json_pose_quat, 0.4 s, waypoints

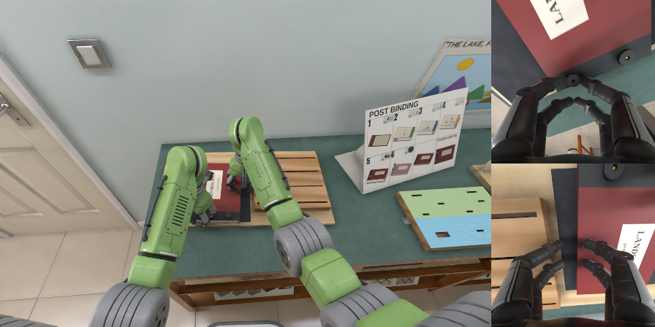R 564 -4 50, 0 4 -100, 2 100 4, 28, tips 18 -22 147, 18 22 147, -18 22 147, -18 -22 146. L 444 135 55, -6 3 -100, -48 -88 0, 19, tips 18 17 147, 18 -18 147, -18 -6 144, -18 8 143. Base. Camera 109 -1 730, 63 -2 -77, -2 -100 0
{"right": {"position": [0.564, -0.004, 0.050], "rotation": [0.000, 0.012, 1.000, 0.022], "gripper": 0.028, "thumb": [0.018, -0.022, 0.147], "index": [0.018, 0.022, 0.147], "middle": [-0.018, 0.022, 0.147], "ring": [-0.018, -0.022, 0.146]}, "left": {"position": [0.444, 0.135, 0.055], "rotation": [0.008, -0.969, 0.246, 0.034], "gripper": 0.019, "thumb": [0.018, 0.017, 0.147], "index": [0.018, -0.018, 0.147], "middle": [-0.018, -0.006, 0.144], "ring": [-0.018, 0.008, 0.143]}, "base": [0.000, 0.000, 0.000]}

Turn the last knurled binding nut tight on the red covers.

{"right": {"position": [0.562, -0.005, 0.047], "rotation": [-0.002, 0.012, 1.000, 0.019], "gripper": 0.029, "thumb": [0.018, -0.021, 0.146], "index": [0.018, 0.023, 0.147], "middle": [-0.018, 0.025, 0.148], "ring": [-0.018, -0.021, 0.147]}, "left": {"position": [0.443, 0.125, 0.064], "rotation": [-0.001, -0.999, -0.020, 0.035], "gripper": 0.029, "thumb": [0.018, 0.022, 0.147], "index": [0.018, -0.022, 0.147], "middle": [-0.018, -0.019, 0.146], "ring": [-0.018, 0.019, 0.146]}}
